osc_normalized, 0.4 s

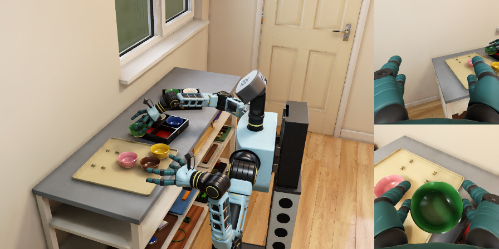R 651 -185 954, 73 40 -55, 48 -88 0, 85, tips 18 -51 131, 19 50 131, -19 53 131, -19 -53 131. L 342 379 1131, 94 -32 -7, -33 -93 -14, 112, tips 19 66 131, 19 -66 131, -19 -66 131, -19 66 131. Base. Camera -5 1436 1928, 21 -85 -49, -97 -24 0

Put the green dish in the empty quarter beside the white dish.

[-0.112, -0.583, -0.011, 0.005, -0.003, -0.012, -0.51, 0.000, 0.000, 0.000, 0.000, 0.000, 0.000, 0.000, -0.014, -0.007, 0.000, 0.006, -0.003, 0.000, -0.002, 0.001, 0.000, 0.000, 0.000, -1.00, 0.000, 0.000, 0.000, 0.000, 0.000, 0.000, 0.000, 0.000, 0.000, 0.000, 0.000, 0.000, 0.000, 0.000, 0.000]
